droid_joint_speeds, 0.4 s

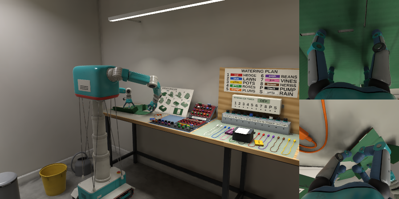R joints 62 50 -91 70 121 -46 -76, 494 -250 883, -1 46 -89, 3 89 46, 6, tips 0 0 123, 20 0 91, 0 19 91, -20 0 91. L joints 52 9 -52 55 -134 83 91, 500 81 862, 0 0 -100, 71 70 0, 126, tips 0 73 124, 73 0 123, 0 -73 123, -73 0 123. Torso joints 590. Base. Camera -1204 -1672 1454, 75 63 -20, 64 -77 -2

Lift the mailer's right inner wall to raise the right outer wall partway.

[-0.14, -0.07, 0.16, -0.24, 0.13, -0.15, -0.47, 0.95, 0.000, 0.000, 0.000, 0.000, 0.000, 0.000, 0.000, 0.000, 0.000, 0.000, 0.000, 0.000, 0.00, 0.00, 0.00, 0.00, 0.00, 0.00, 0.00, 0.07, 0.000, 0.002, -0.001, 0.000, 0.000, 0.000, 0.000, 0.000, 0.000, 0.000, 0.000, 0.000, 0.000, 0.000, 0.000, 0.000]
